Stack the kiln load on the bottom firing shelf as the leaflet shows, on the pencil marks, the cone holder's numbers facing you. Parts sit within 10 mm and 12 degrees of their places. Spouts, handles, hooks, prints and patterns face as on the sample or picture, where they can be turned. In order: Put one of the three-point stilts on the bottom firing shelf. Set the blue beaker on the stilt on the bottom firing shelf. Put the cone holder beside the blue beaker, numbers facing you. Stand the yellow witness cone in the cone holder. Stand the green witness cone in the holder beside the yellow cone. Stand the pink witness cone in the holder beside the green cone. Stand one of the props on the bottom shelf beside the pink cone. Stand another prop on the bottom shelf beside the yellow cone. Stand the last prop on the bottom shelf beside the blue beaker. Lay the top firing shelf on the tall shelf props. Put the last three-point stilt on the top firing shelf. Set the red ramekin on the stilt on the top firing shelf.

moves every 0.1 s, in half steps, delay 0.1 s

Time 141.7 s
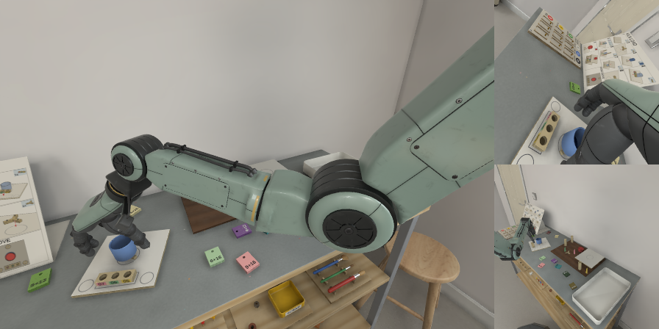C527 R427597348499598518400500498099t519495649i530614650m508615650r487548579e536548313

R586494558496524499500t500511500i500492500m500489500
R586496558497524501500t500511500i500490500m500489500
R586496558498524499500t500511500i500489500m500489500
R588496560497524498500t500511500i500489500m500489500
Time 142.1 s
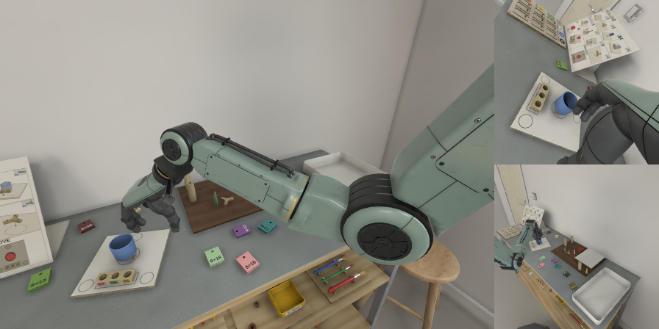C527 R445595361501599515401499517074t519509649i530603650m508601650r487548579e549555314

R588496560497524498500t500510500i500489500m500489500
R589498558497524498500t500510500i500490500m500489500
R589496558497524501500t500509500i500490500m500489500
R588496560497522501500t500509500i500489500m500490500
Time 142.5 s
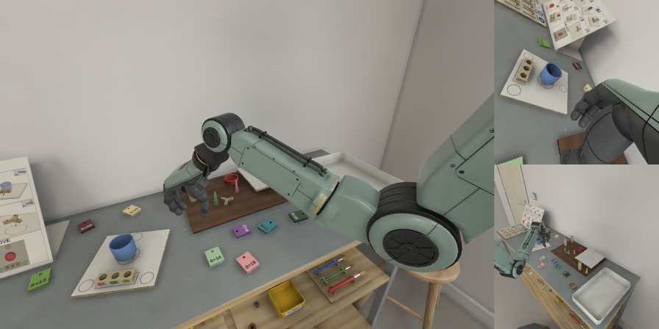C527 R465594373504599512406499534047t519522649i530589650m508586650r487548579e560559314

R586496558498522499500t500510500i500489500m500495500
R586496558498524499500t500510500i500495500m500495500
R586496558497524501500t500504500i500496500m500496500
R589496558497524501500t500504500
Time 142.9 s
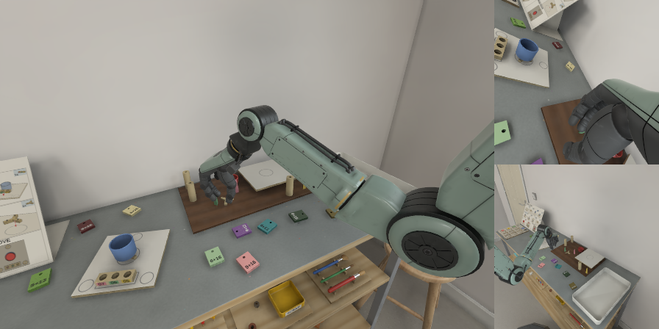C527 R484593386504600509414499550026t519533649i530578650m508578650r487548579e569561313

R589496558498524499500t501504499i500497500m500498499
R587496557497524501500t502515496i499492498m500493497r500500498
R586494558497524501500t500501500i501500500m500499500r500500501
R586494558497524501500t500506498i500497499m500497499r500500499
